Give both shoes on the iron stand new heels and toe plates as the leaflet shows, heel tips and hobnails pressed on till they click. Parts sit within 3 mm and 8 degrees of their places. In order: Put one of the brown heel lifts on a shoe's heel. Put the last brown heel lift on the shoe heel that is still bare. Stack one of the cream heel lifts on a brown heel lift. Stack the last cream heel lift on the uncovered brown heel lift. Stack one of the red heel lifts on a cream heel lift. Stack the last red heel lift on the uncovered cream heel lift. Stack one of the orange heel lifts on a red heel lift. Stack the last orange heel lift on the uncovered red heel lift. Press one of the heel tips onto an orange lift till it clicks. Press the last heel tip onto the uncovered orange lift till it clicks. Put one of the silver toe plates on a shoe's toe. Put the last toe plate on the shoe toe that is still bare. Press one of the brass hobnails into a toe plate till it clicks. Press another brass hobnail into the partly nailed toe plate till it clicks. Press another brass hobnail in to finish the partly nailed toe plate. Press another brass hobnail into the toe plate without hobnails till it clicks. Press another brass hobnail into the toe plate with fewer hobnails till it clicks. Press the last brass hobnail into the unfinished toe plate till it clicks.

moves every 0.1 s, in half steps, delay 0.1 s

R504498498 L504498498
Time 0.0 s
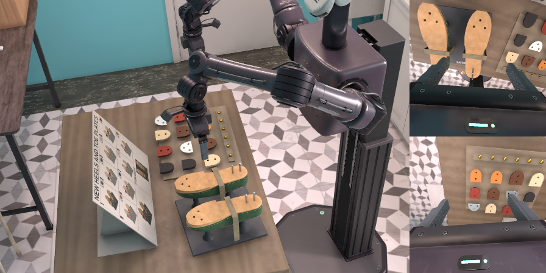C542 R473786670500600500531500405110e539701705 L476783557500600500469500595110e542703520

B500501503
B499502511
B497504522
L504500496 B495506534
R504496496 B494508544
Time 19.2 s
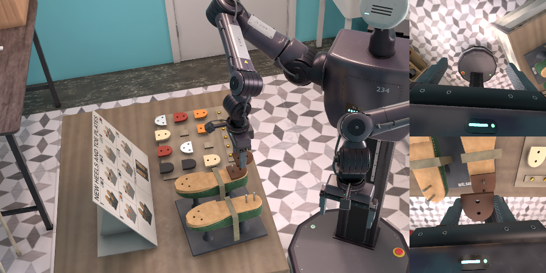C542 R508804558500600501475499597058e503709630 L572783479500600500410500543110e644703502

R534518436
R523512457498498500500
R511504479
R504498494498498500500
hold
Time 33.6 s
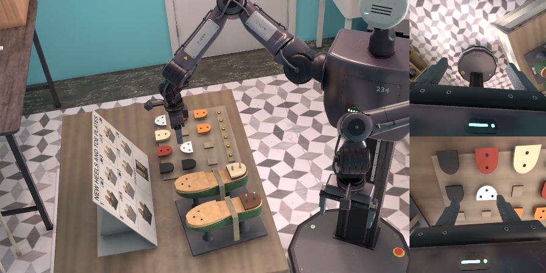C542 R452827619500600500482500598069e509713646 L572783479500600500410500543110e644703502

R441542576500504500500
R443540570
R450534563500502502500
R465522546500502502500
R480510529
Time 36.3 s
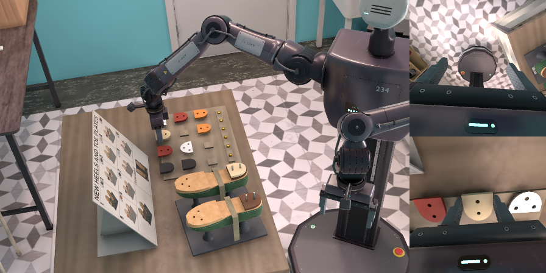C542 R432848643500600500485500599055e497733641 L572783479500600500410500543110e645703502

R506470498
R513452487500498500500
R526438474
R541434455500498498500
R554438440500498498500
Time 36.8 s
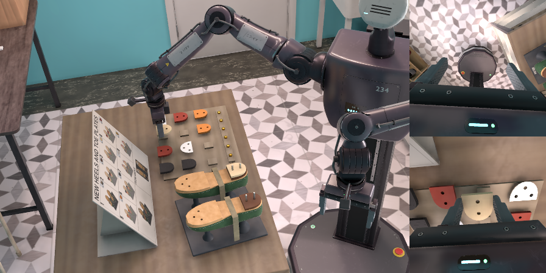C542 R435837639499600500484500599055e500725643 L572783479500600500410500543110e645703502

R559444432500498500500
R561448428500498500500
R563452426498496498500
R565456426
R565458426500498498500
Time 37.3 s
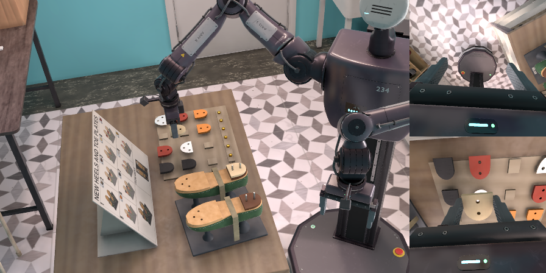C542 R451822619500600500481500598055e510711645 L572783479500600500410500543110e644703502

R565460424500498500500
R565462424500498500500e510494507
R565462424500496500500e504498502
R567464424
R567466424498498498500
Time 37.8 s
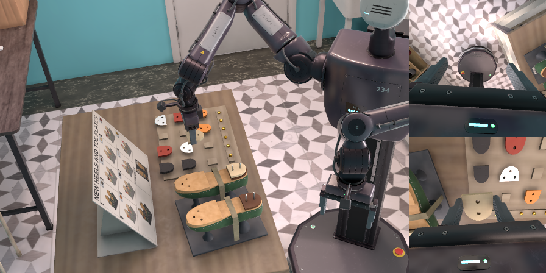C542 R469812597499600500479499598055e515706646 L572783479500600500410500543110e644703502

R567468422498498498500
R567470422500496498500
R569472423
R571478423500498500500
R571484423498498500500e465508453
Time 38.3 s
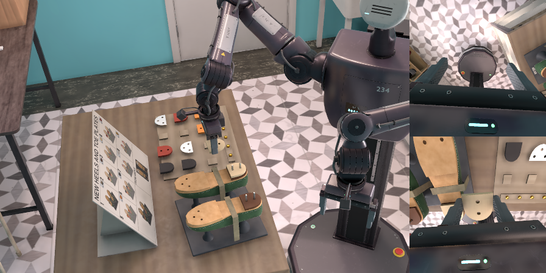C542 R487804575500600500477500597055e511707643 L572783479500600500410500543110e644703502

R570490421498496500500e464502441
R572500421e467498426
R571510423e476490416
R567516430498498498500e486484413
R558518438498496498500
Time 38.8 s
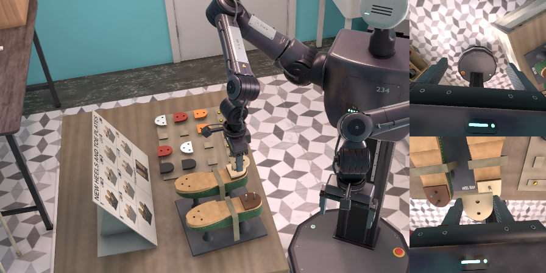C542 R506804554500600501475499597055e503707626 L572783479500600500410500543110e644703502

R541516455
R526510474
R513504489
hold
hold
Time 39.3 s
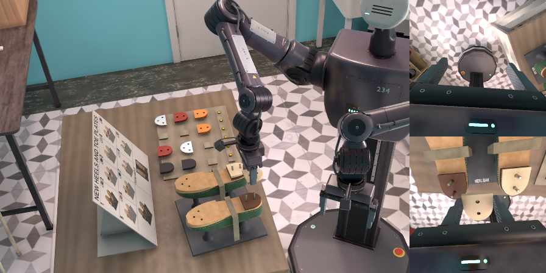C542 R514808545500600500473500596055e502704612 L572783479500600500410500543110e644703502

hold
R499498488
R496500474
R493502455e501500450
R492502443e494512443
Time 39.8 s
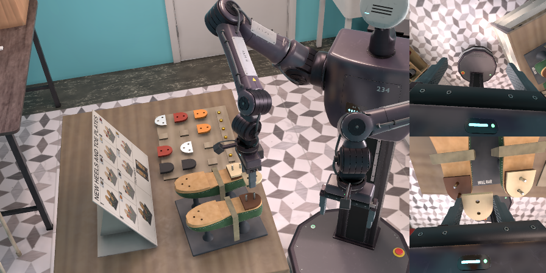C542 R512808541500600500473500596055e502703609 L572783479500600500410500543110e644703502

R493504451e491514451
R494506468e492516463
R497508482e490518477
R501510492e489518483
R502512498e493512485
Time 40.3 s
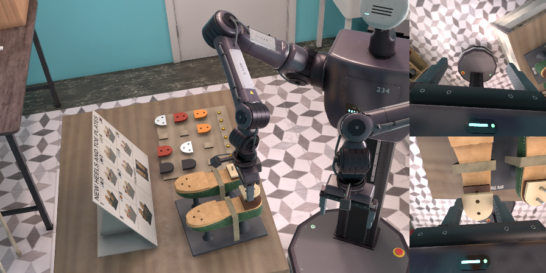C542 R510810530501600500473500596055e500707598 L572783479500600500410500543110e644703502

R502516500e497508486
R502522500e497510484
R504530502
R504526502
R502518502
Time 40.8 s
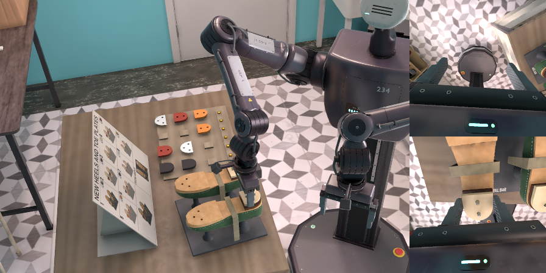C542 R510817530500600500473500596055e498710596 L572783479500600500410500543110e644703502

R502508502
hold
hold
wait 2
R502498500500500502511
hold
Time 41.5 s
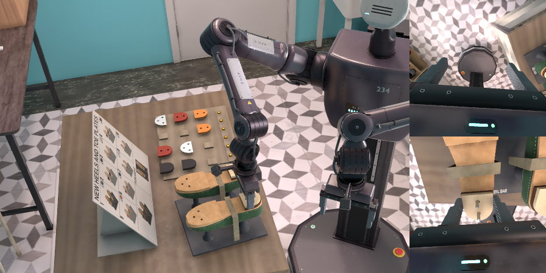C542 R510819530500600500473500596055e498711595 L572783479500600500410500543110e644703502

R504498502500500500500
hold
hold
hold
R502486500
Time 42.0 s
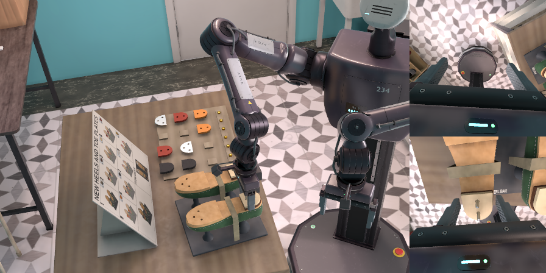C542 R510819530500600500473500596066e498711595 L572783479500600500410500543110e644703502

R502470502
R499446510
R492430524
R478438553500502500500
R464458580500504500500
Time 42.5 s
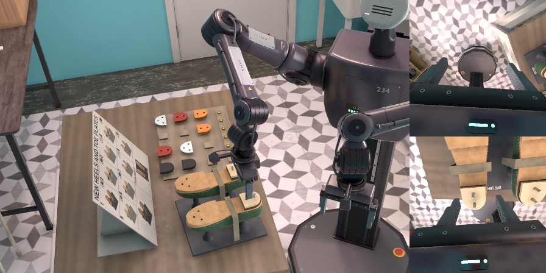C542 R508806534500600499473500596066e499707602 L572783479500600500410500543110e644703502

R457476593e495522596
R457490599502502500500e512508591
R457498599e526498586
R457502597502502502500e539488581
R459506599e543486575
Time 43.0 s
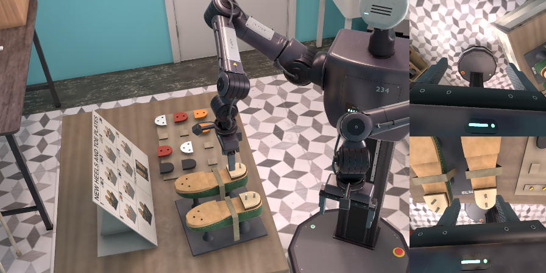C542 R497802560501600499475501597066e501711629 L572783480500600500410500543110e644703502

R457510601502504502500e545488567
R457514599e544492557
R457516599502502500500e541496549
R457518597
R457522597500502500500
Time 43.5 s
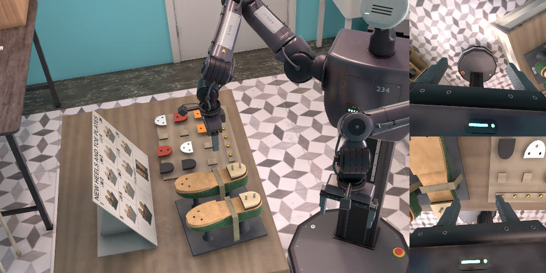C542 R485806587500600500478500597066e514708648 L572783479500600500410500543110e644703502

R459526595500504502500
R459528595
R461532594502502500500
R462536592502502500500
R462542590500502502500
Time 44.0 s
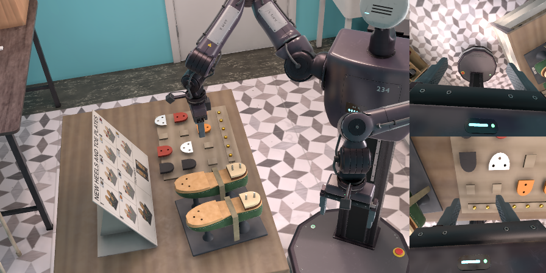C542 R473815613501600500480500598066e523706654 L572783479500600500410500543110e644703502

R464544588500502502500
R466546588500504500500
R466546588
R466544588500502502500
R464542590502502502500
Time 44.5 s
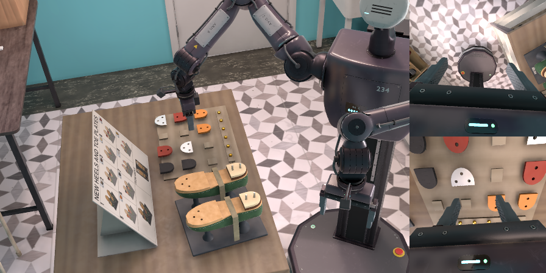C542 R462828637501600499482501598066e520710655 L572783479500600500410500543110e644704502

R464538592
R464536592500502502500
R466530586500504502500
R469526576
R478516555
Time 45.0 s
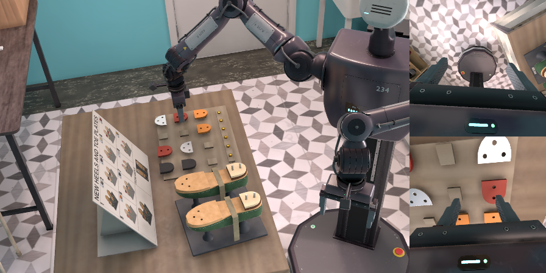C542 R452838662500600500485500599066e513718654 L572783479500600500410500543110e644704502

R490508533
R497502516
hold
hold
hold
R502508500
